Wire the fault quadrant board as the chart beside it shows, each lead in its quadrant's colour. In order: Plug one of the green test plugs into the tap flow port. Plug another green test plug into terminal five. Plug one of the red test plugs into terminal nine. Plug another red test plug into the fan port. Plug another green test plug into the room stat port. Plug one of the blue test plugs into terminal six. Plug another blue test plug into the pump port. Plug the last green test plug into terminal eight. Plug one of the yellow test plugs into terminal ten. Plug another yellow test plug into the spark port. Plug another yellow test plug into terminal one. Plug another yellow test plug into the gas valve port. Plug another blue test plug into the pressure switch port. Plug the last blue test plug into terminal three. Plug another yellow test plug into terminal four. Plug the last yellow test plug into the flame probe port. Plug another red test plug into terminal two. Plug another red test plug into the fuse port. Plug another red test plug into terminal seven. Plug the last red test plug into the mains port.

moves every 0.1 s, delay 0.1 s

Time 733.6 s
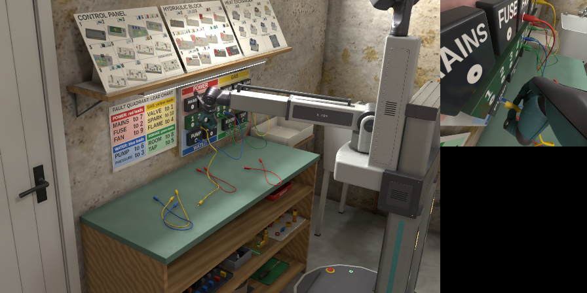C521 R475700815445584503557534575000t519535604i519559604m507533577r492530569l483531562e513651784

R491499505496498494500
R491500506497498495500
R495500505
R497500504
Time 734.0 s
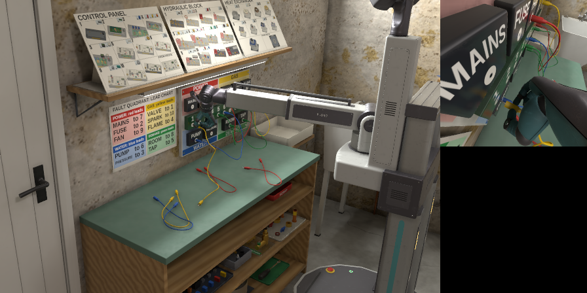C521 R472700816450587499557534575000t519535604i519559604m507533577r492530569l482531563e507650787

R498499503
R498500502
hold
R500500501
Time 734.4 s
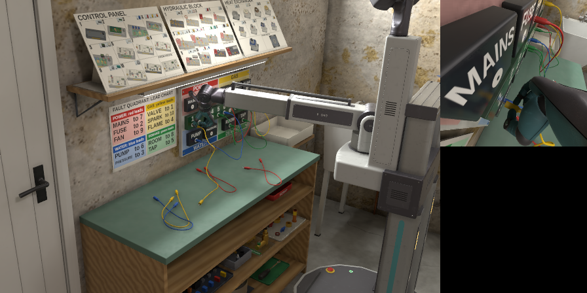C521 R471700817450587499557534575000t519535604i519559604m507533577r492530569l482531563e506650788

hold
hold
R498499503i501495497m499500501r499500500
R497499505t500505497i502492496r499500499l501500500
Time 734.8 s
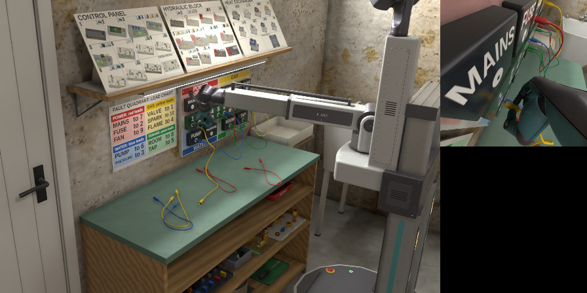C521 R471700817450587499557534575000t519535604i519559604m507533577r492530569l482531563e506650787

R495499506t500509495i502490494m500500498r500499497l501500498
R494500506t501511494i502488493m500499496r500499496l501500497
R493500506t502513493i503487492m500499496r500499496l501500496
R493500505t503514491i503486490m500499496r500500496
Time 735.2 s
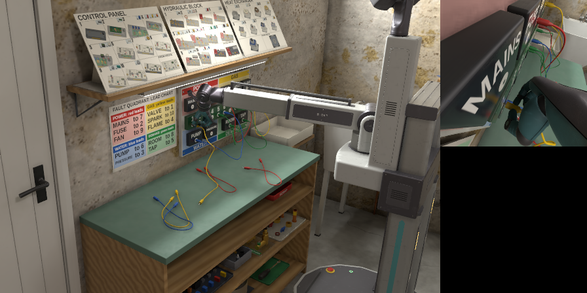C521 R469700819450587499557534575000t517536604i519558603m507533575r492529568l482531561e505650789

R492500505t504516490i503485489m500500497r500500496l501500498
R492500505t504518489i504484488m500500497
hold
R495500503499499500500
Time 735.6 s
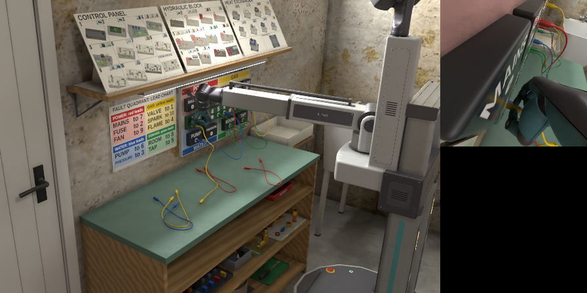C521 R468700820450587499557534575000t517537604i519557602m507533571r492529564l482531557e503649790

Rl501500500
hold
hold
R498501501t503509495i502491495
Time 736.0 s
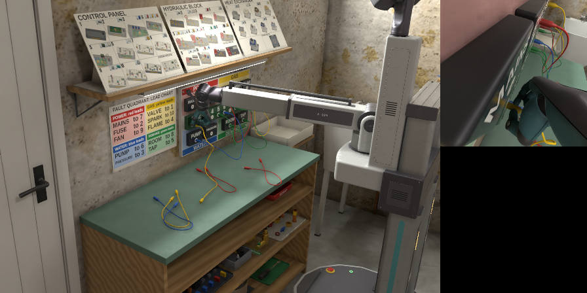C521 R468700820450587498557534575000t516537604i519557602m507532570r492529564l483531557e503649790

R500501499t500499500i500499500r500500501l500500501
Ri500501500r500500501l500500501
R499500500r499500500l500500501
Rt500499499i500500499r500500499l500500499
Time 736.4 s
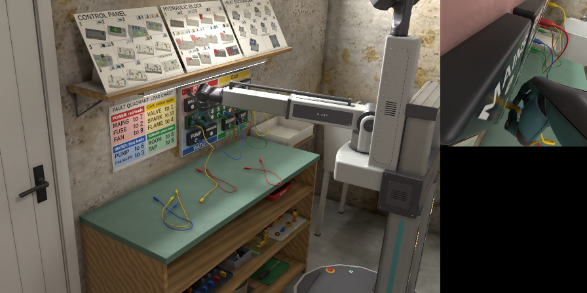C521 R468700819450587498557534575000t517535605i519559603m507532570r493529564l482531557e504649790

R500500500500500500500i499500500l500500499
Rt500495500i499504501m500500501r500500501l501500500
Rt500494500i498507502m500500506r499501507l500501504
Rt501496500i499507502m500500508r499500506l500501506
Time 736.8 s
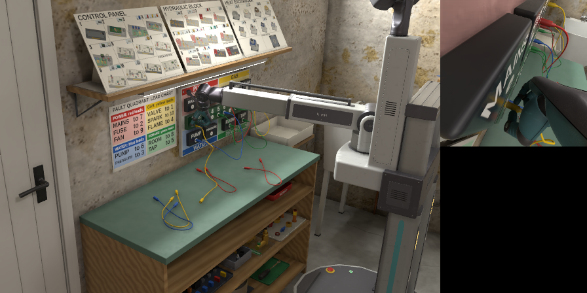C521 R468700819450587498557534575000t517532604i519562603m507532571r492529565l482531557e504649789

Rm500502508r500500506l500501510
R501499501t501498500m500502505r500502508l500501509
R503495501t500495500i499504500m500501503
R508492499t499492502i499507500m500501503l500501504
